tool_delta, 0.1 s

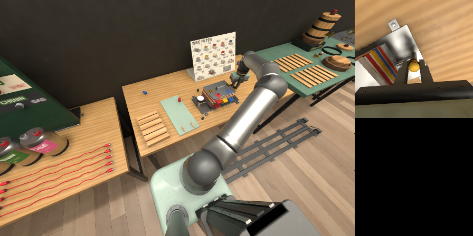R 423 606 679, 0 100 -2, 100 0 6, 23. Base. Camera 677, 0 83 56, 100 0 0

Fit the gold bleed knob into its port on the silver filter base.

R500500501500500499510 B500500500
